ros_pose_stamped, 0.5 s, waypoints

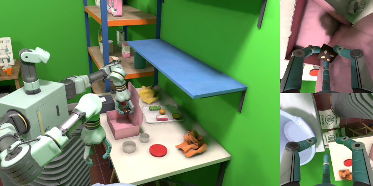R 427 -146 191, 0 0 -100, 0 100 0, 58, tips 0 -37 146, 32 18 147, -32 18 146. L 352 355 110, 17 11 -98, -18 98 8, 41, tips 0 30 146, 22 -13 145, -26 -16 147. Base. Camera 840 -786 846, -30 84 -44, 94 34 1
right_pose: {position: {x: 0.4268, y: -0.1457, z: 0.1913}, orientation: {x: 0.000, y: -1.000, z: 0.000, w: 0.001}}
right_gripper: {position: 0.0575}
right_thumb: {thumb_x: 0.0000, thumb_y: -0.0368, thumb_z: 0.1463}
right_index: {index_x: 0.0317, index_y: 0.0182, index_z: 0.1465}
right_middle: {middle_x: -0.0321, middle_y: 0.0182, middle_z: 0.1465}
left_pose: {position: {x: 0.3517, y: 0.3553, z: 0.1100}, orientation: {x: -0.086, y: 0.991, z: 0.046, w: 0.089}}
left_gripper: {position: 0.0410}
left_thumb: {thumb_x: 0.0000, thumb_y: 0.0296, thumb_z: 0.1464}
left_index: {index_x: 0.0220, index_y: -0.0128, index_z: 0.1450}
left_middle: {middle_x: -0.0260, middle_y: -0.0157, middle_z: 0.1466}
base: {forward: 0.0000, left: 0.0000, turn_left: 0.000}

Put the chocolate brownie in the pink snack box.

right_pose: {position: {x: 0.4268, y: -0.1457, z: 0.1914}, orientation: {x: 0.000, y: -1.000, z: 0.001, w: 0.001}}
right_thumb: {thumb_x: 0.0000, thumb_y: -0.0375, thumb_z: 0.1463}
right_index: {index_x: 0.0316, index_y: 0.0183, index_z: 0.1461}
right_middle: {middle_x: -0.0323, middle_y: 0.0183, middle_z: 0.1461}
left_pose: {position: {x: 0.3516, y: 0.3560, z: 0.0877}, orientation: {x: -0.085, y: 0.991, z: 0.046, w: 0.090}}
left_gripper: {position: 0.0260}
left_thumb: {thumb_x: 0.0000, thumb_y: 0.0253, thumb_z: 0.1455}
left_index: {index_x: 0.0199, index_y: -0.0100, index_z: 0.1440}
left_middle: {middle_x: -0.0231, middle_y: -0.0132, middle_z: 0.1455}
base: {forward: 0.0000, left: 0.0001, turn_left: 0.000}
